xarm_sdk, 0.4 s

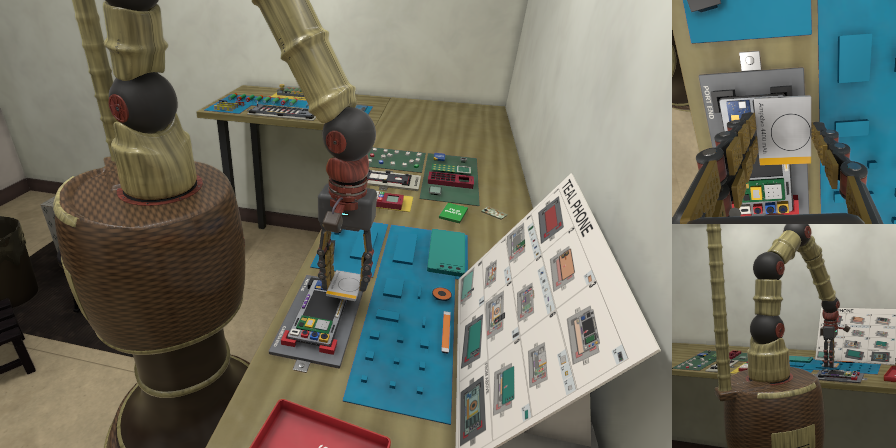R 279 -411 63, 1 0 -100, 72 -69 1, 55. Camera -65 -991 577, 42 75 -51, 88 -48 2
arm.set_servo_cartesian([279.2, -411.4, 63.4, 179.6, -0.6, 46.3])
arm.set_gripper_position(355)

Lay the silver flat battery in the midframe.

arm.set_servo_cartesian([231.9, -413.9, 47.2, 179.9, -0.1, 47.6])
arm.set_gripper_position(329)
